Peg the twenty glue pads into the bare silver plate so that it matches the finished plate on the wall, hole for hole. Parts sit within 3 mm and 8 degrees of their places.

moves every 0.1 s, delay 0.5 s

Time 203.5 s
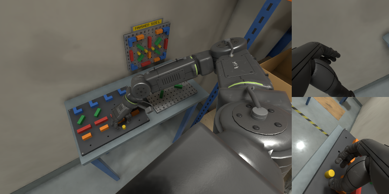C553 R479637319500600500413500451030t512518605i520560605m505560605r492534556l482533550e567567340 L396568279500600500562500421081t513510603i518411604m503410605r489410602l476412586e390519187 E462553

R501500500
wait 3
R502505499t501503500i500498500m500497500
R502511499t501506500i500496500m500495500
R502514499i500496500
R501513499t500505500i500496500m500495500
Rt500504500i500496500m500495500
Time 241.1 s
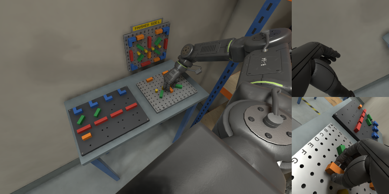C553 R535641372501600500414501449010t513528604i520550605m505550606r492536547l482535542e584557332 L396568279500600500562500421081t513510603i518411604m503410605r489410602l476412586e390519187 E462553

R500499499t501500500i500501500m500501500
Rt500499500
R500498499t500499500i500502500m500502500
R500495499t500498500i500502500m500502500
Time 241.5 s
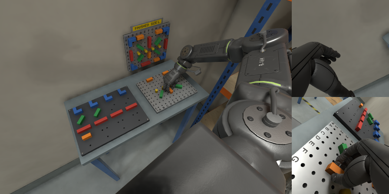C553 R535643372502600500414502449010t513528604i520550605m505550606r492536547l482535542e584557333 L396568279500600500562500421081t513510603i518411604m503410605r489410602l476412586e390519187 E462553

R500491499t500497500i500503500m500503500
R500486499t500492500i500508500m500509500r500499501l500499501
R500483499m500508499r500498505l500498504
R497483498500503500500t500495500r500499504
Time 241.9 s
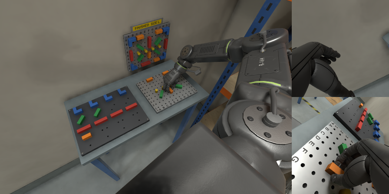C553 R535642372502600500414502449013t513526605i520552605m505551606r492536547l482535542e584557333 L396568279500600500562500421081t513510603i518411604m503410605r489410602l476412586e390519187 E462553

R494485498500508501500r500499503l501499505
R487488498500515500500r500501503
R481489498500521500500m501500500r500500503l501500503
R476491498500528500500
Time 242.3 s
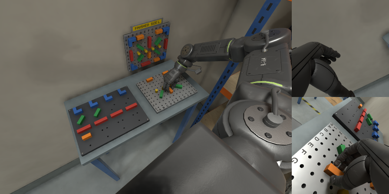C553 R535640372502600500414502449020t512523605i520555605m505555606r492536547l482535542e585556332 L396568279500600500562500421081t513510603i518411604m503410605r489410602l476412586e390519187 E462553

R474493498500532501500
R474495498500535501500r500500502l500500501
R475496498500535501500
R475497498500536500500
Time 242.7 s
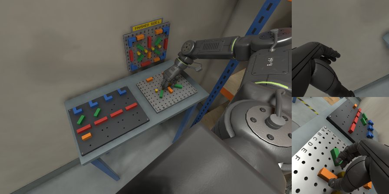C553 R534636372501600500410501456030t512518605i520560605m505561605r492534551l482533548e587555330 L396568279500600500562500421081t513510603i518411604m503410605r489410602l476412586e390519187 E462553

R474498498500536500500r500499501
R474498498501536501500
R473498498501535501500
R473498497501535501500
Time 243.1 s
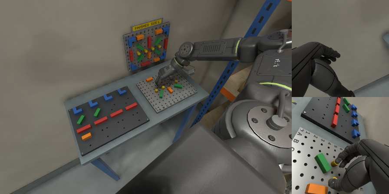C553 R526634371502600500401502487031t512517605i520560605m506561605r492535554l482533549e590554328 L396568279500600500562500421081t513510603i518411604m503410605r489410602l476412586e390519187 E462553

R473498498500536501500
R473498498501536501500
R474498499501537501500
R474498500502537501500
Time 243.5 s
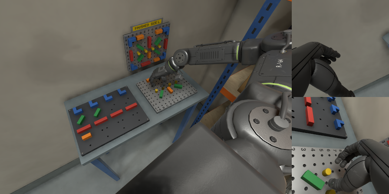C553 R518633371503600499404503527031t512517605i520560605m506561605r492534556l482533550e591554327 L396568279500600500562500421081t513510603i518411604m503410605r489410602l476412586e390519187 E461553

R474498500502537501500
R474499499502536501500
R473499499501536501500e459506521
R474499498501536501500e453504521
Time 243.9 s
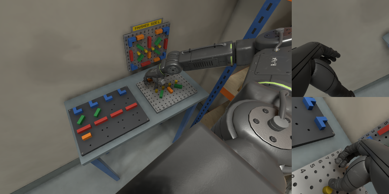C553 R509633371502600498421503561031t512517605i520560605m506561605r492534556l482533550e588554330 L396568279500600500562500421081t513510603i518411604m503410605r489410602l476412586e390519188 E462553

R474499498501536500500e450502520
R474499498501536500500e449504517
R474499498500536500500e445501515
R474499498500536500500e440494513
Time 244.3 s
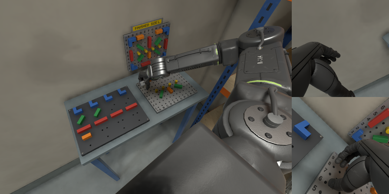C553 R501633371501600499452502588031t512517605i520560605m506561605r492534556l482533550e579557336 L396568279500600500562500421081t513510603i518411604m503410605r489410602l476412586e390519187 E462553

R474499498500535500500e434481511
R475500498500535499500e428474506 Le500500501
R475499499501536499500e426471500 Le500498501
R475499499501536499500e426475494
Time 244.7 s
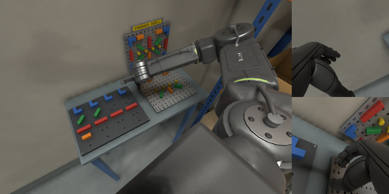C553 R492633371500600499490501600031t512517605i520560605m506561605r492534556l482533550e564558342 L396568279500600500562500421081t513510603i518411604m503410605r489410602l476412586e390519187 E462553

R475501499501536499500e431483489
R475502499501533500500e438491486
R476504499501530500500e442497483
R478505499501523500500e453503484
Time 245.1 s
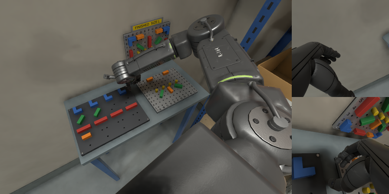C553 R484633370499600498529502596031t512517605i520560605m506561605r492534556l482533550e545553346 L396567279500600500562500421081t513510603i518411604m503410605r489410602l476412586e390519187 E461553

R482507499500517500500e464508486
R488507498500510500500e474507489
R493507498e483505492
R498504499500502500500
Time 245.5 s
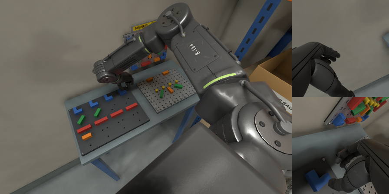C553 R476634370500600499564501576031t512517605i520560605m506561605r492534556l482533550e523547344 L396568279500600500562500421081t513510603i518411604m503410605r489410602l476412586e391519187 E462553

hold
hold
hold
hold
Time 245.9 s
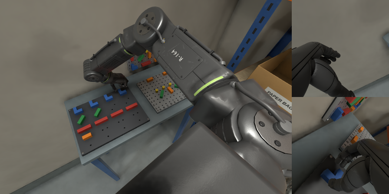C553 R469636370500600500580500560031t512517605i520560605m506561605r492534556l482533550e510548339 L397568279500600500562500421081t513510603i518411604m503410605r489410602l476412586e391519187 E462553

R501500499
hold
R502501500
hold
hold
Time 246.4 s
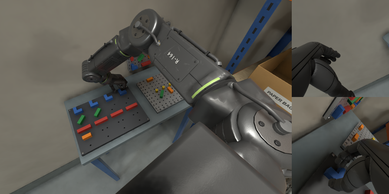C553 R468637370500600500581500559031t512517605i520560605m506561605r492534556l482533550e507548338 L396568279500600500562500421081t513510603i518411604m503410605r489410602l476412586e391519187 E462553

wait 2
R501505499t500506500i500495500m500495500
R501510499
R501513499t500506500i500494500m500495500
R501512500t500505500i500494500m500495500
R501508500t500505500i500494500m500495500
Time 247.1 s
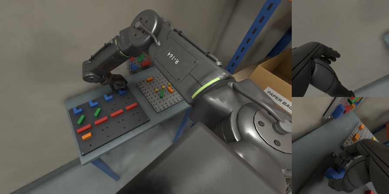C553 R468638370500600500581500559031t512517605i520560605m506561605r492534556l482533550e507549338 L396568279500600500562500421081t513510603i518411604m503410605r489410602l476412586e391519187 E462553

Rt500505500i500494500m500495500
Rt500505500i500499500m500495500
Rt500500499m500495500
Rt500505498i499495498m499498499
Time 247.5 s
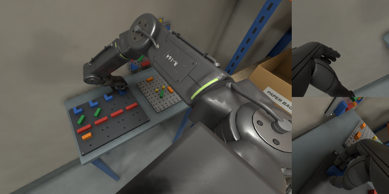C553 R468641370500600499581500559020t512523605i520555606m506556605r492534556l482533550e507551338 L396568279500600500562500421081t513510603i518411604m503410605r489410602l476412586e391519187 E462553

Rt501512496i499491497m499496497r500500498l500500499
Rt502518494i498489497m499493496l500500498
Rt502520493i498489496m500492496r500500497
R501497499l501500498
R501495499t502518493r500500498l501500498
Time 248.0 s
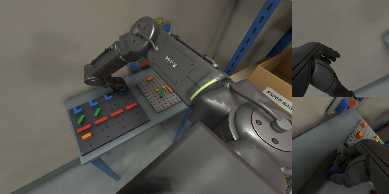C553 R468642370500600500581500559013t512526605i520552606m506551606r492534556l482533550e506552338 L396568279500600500562500421081t513510603i518411604m503410605r489410602l476412586e391519187 E462553

R501491500r500500498
R501487500r500500498l500500498
R504482499500497500500
R508479499500493500500t502518494r500500498l500500498
R517478500500486500500
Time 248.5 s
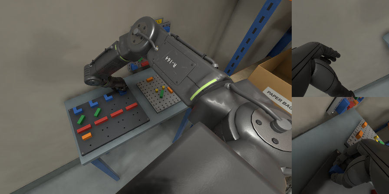C553 R468642370500600500581500559010t512528604i520551606m506550605r492534553l482533548e506552338 L396568279500600500562500421081t513510603i518411604m503410605r489410602l476412586e391519187 E462553

R527479500500480501500r500500498l500501498e531468510
R541481501500476500500
R551485500500475500500
R558491500500475500500r499501499l500501499e567482512
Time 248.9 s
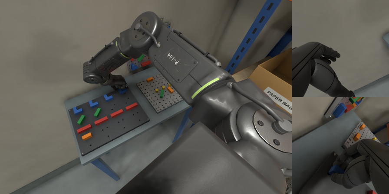C553 R469638370500600500580500560010t512528604i520551605m506550605r492533551l482533546e508550338 L396568279500600500562500421081t513510603i518411604m503410605r489410602l476412586e391519187 E462553

R561496499499475500500e581499511
R561499499499474500500e592514507
R561500500499474500500e599522498
R561499500500475500500i499490497r500501499e602529487
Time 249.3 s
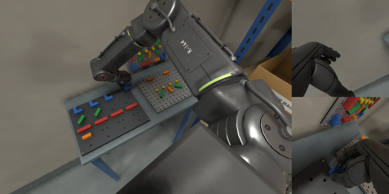C553 R478631371500600500565500576010t512528604i520551605m506550605r492533549l482534544e517540342 L397568279500600500562500421081t513510603i518411604m503410605r489410602l476412586e391519187 E462553

R561499500500475500500e602531475
R561499500501475500500e599534463
R561499500501475501500e591531452
R561500500501475500500
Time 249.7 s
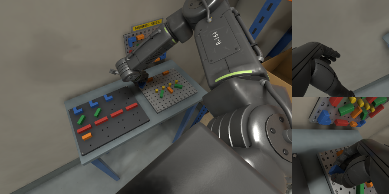C553 R497630371500600499541501591010t512528604i520551605m506550605r491534548l482535543e541537345 L396568279500600500562500421081t513510603i518411604m503410605r489410602l476412586e390519187 E462553

R561499500501475500500e573522439
R562499500501474500500e561515438
R562500500501474500500e550507439
R563502500500474500500t504519493r500501500e539501444
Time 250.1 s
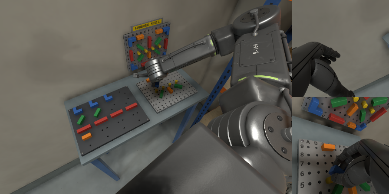C553 R516630371500600499513501599010t512528605i521550606m506550605r492535547l482535543e574546339 L396568279500600500562500421081t513510603i518411604m503410605r489410602l476412586e390519187 E462553

R561504500500474500500
R554507501501475500500
R546511501501475500500
R534514501502479500500
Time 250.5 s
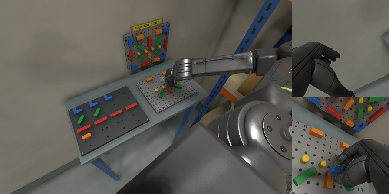C553 R534631371499600499485501599010t512528605i521550606m506550605r492535547l482535543e599555320 L396568279500600500562500421081t513510603i518411604m503410605r489410602l476412586e390519187 E462553

R524516501501484500500
R515515501
R509513499501495499500
R505509498
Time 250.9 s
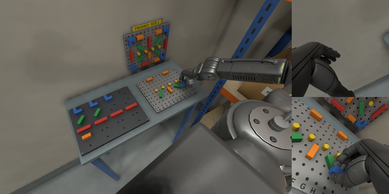C553 R553633371500600498457501590010t512528605i521550606m506550605r492536547l482535543e610554304 L396568280500600500562500421081t513510603i518411604m503410605r489410602l476412586e390519188 E462553

R502504498
hold
hold
hold
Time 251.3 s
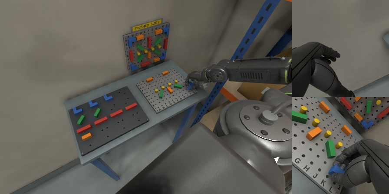C553 R561638372500600499443500582010t512528605i521550606m506550605r492536547l482535543e610551303 L396568280500600500562500421081t513510603i518411604m503410605r489410602l476412586e390519188 E462553

hold
R499499499
R498498499
hold
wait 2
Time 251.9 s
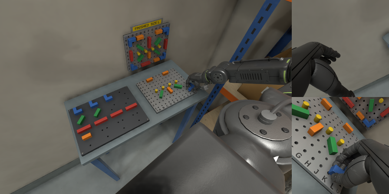C553 R562640372500600500442500581010t512528605i521550606m506550605r492536547l482535543e610551304 L396568280500600500562500421081t513510603i518411604m503410605r489410602l476412586e390519188 E462553

hold
R500500498500504500500
R500500498500508500500
R500501498501508500500
R500502498
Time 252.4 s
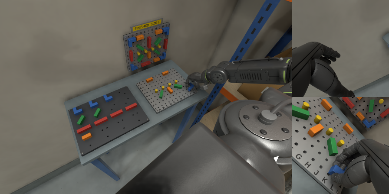C553 R562639372500600500442500581010t512528605i521550606m506550605r492536547l482535543e609551304 L396568280500600500562500421081t513510603i518411604m503410605r489410602l476412586e390519188 E462553

R500503499
R500505499
R500506499
R500507499
R500506498
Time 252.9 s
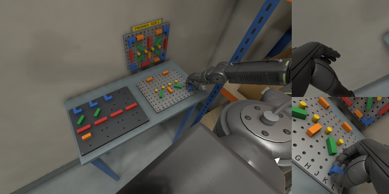C553 R562640371500600500445500584010t512528605i521550606m506550605r492536547l482535543e610552303 L396568280500600500562500421081t513510603i518411604m503410605r489410602l476412586e390519188 E462553

R500504499t504519493i497489496
hold
hold
hold
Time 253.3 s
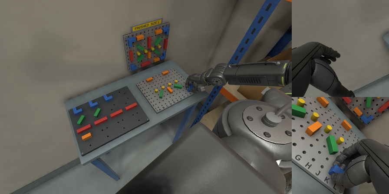C553 R562641371500600501448500585010t513528605i521550606m506550605r492536547l482535543e610553304 L396568280500600500562500421081t513510603i518411604m503410605r489410602l476412586e390519188 E462553

Rt504518494i498490497
Rt502509498i499495499m499496499
R500499499t500499500i500501500m500501500
hold
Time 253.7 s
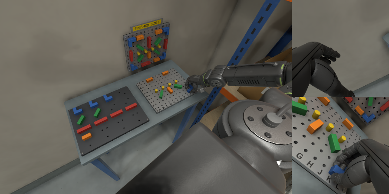C553 R562643371500600501448500585010t513528605i520550606m506550605r492536547l482535543e609553305 L396568280500600500562500421081t513510603i518411604m503410605r489410602l476412586e390519188 E462553

R501498499t500499500i500502500m500502500
R501495499t500498500i500502500m500502500
R501491499t501497500i500504500m500504500
R500486498t501492500i500509500m500509500r500499503l500498502
R499483498i500507499l500498505
R497483497r500497504l500499503
R494485496m500501500r500499505l500500502
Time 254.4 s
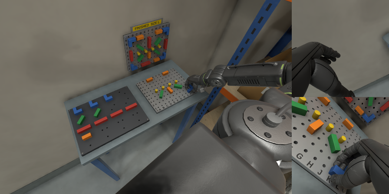C553 R562643371500600500448500585014t512526605i520552606m506552605r492536547l482535543e609553305 L396568280500600500562500421081t513510603i518411604m503410605r489410602l476412586e390519188 E462553

R486488492l500500501
R477488488
R465490481r500500502l500500501e500509498
R455492475500501501500l501500501e498513502
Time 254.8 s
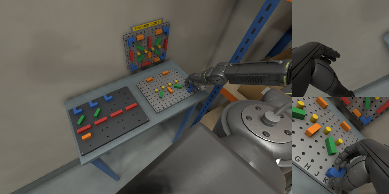C553 R562639371500600501448500585029t513519605i520560605m506560605r492535550l482533546e610552303 L396568280500600500562500421081t513510603i518411604m503410605r489410602l476412586e390519188 E462553

R447495470l501500501
R442496468m499500500l500500501
R440498467500500500500l500500501
R439498467l500500502e475498543
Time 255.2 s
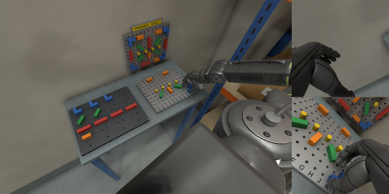C553 R557635369501600500448500585030t513518605i520561605m506561605r492534554l482533547e611551301 L396568280500600500562500421081t513510603i518411604m503410605r489410602l476412586e390519188 E462553

R439499467
R438500466
R438500466
R438499466
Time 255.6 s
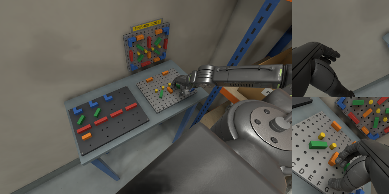C553 R540633360500600500449500586030t513517605i520561605m505561605r492533555l482533548e610555303 L396568280500600500562500421081t513510603i518411604m503410605r489410602l476412586e390519188 E462553

R439499466
R439499466e431508547
R439499466e425508542
R438499466499500501500e419509535
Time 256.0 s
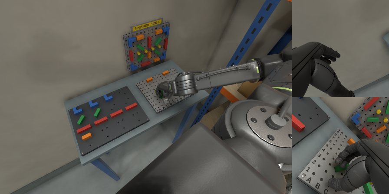C553 R520633350501600500449500586030t513517605i520561605m505561605r492533555l482533550e601555317 L396568280500600500562500421081t513510603i518411604m503410605r489410602l476412586e390519188 E462553

R439499466e416508527
R439499466e416509519
R439498466500500500500e411503512
R439499466e407492505
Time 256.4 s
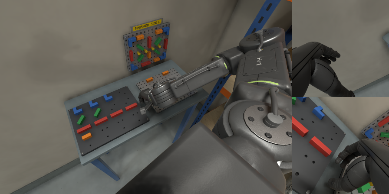C553 R500633339500600500449500586030t513517605i520561605m505561605r492533555l482533550e582557334 L396568280500600500562500421081t513510603i518411604m503410605r489410602l476412586e390519188 E462553

R439499466e404484496
R440499466e408479488
R441500467e412477479
R445501469e420476474
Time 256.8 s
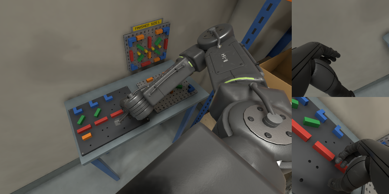C553 R480633329500600500449500586030t513517605i520561605m505561605r492533555l482533550e556560344 L396568279500600500562500421081t513510603i518411604m503410605r489410602l476412586e390519187 E462553

R452503473500501501500e433479471
R461505478e450491475
R472507484e467500481
R481508489
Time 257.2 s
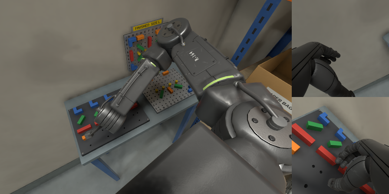C553 R461633318501600500449500586030t513517605i520561605m505561605r492533555l482533550e527556345 L396568279500600500562500421081t513510603i518411604m503410605r489410602l476412586e391519187 E462553

R489508493
R494506496
R498504498
hold
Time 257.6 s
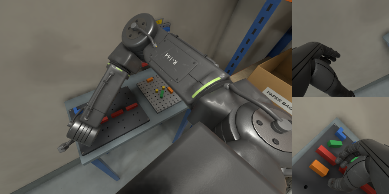C553 R446634311500600500450500586030t513517605i520561605m505561605r492533555l482533550e503550336 L396568279500600500562500421081t513510603i518411604m503410605r489410602l476412586e391519188 E462553

hold
hold
hold
hold
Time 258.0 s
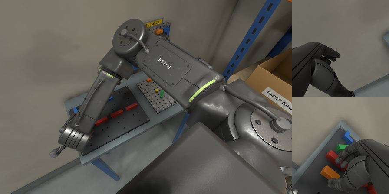C553 R441637308500600500450500587030t513517605i520561605m505561605r492533555l482533550e498552333 L396568279500600500562500421081t513510603i518411604m503410605r489410602l476412586e391519188 E462553

R502499500
R503500501
hold
R503500501
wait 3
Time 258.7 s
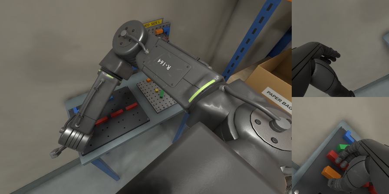C553 R440637308500600500450500587030t513517605i520561605m505561605r492533555l482533550e498553333 L396568279500600500562500421081t513510603i518411604m503410605r489410602l476412586e391519187 E462553

R502505499t500506499i500497500m500496500
R502511499i500496500m500495500
R502514499t500506499
R501513500t500504500i500496500m500495500
R501508500500500500500i500496500m500495500
